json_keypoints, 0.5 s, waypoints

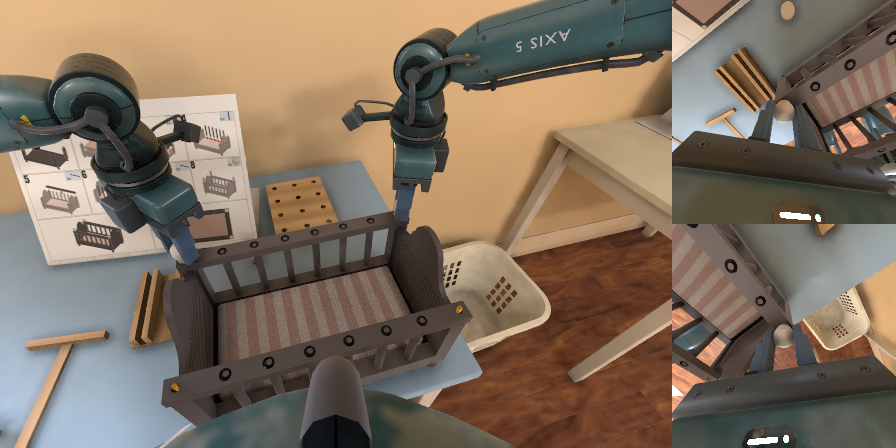R 478 -104 185, 0 -1 -100, 99 -13 0, 25. L 389 213 186, 1 0 -100, -54 -84 -1, 26. Base. Head 0 45. Camera 110 0 512, 71 0 -71, 0 -100 0
{"right": {"points": [478.3, -103.0, 304.9, 455.9, -101.1, 184.9, 500.8, -107.2, 185.0]}, "left": {"points": [388.1, 213.1, 305.9, 376.6, 194.1, 185.8, 401.1, 232.8, 186.0]}, "base": [0.0, 0.0, 0.000], "head": [0.000, 0.785]}

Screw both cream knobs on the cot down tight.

{"right": {"points": [478.9, -103.9, 305.1, 449.4, -104.9, 184.9, 510.1, -105.0, 185.3]}, "left": {"points": [388.4, 212.9, 304.9, 375.8, 185.9, 184.7, 401.9, 240.9, 185.0]}, "base": [-0.1, 0.1, 0.000]}
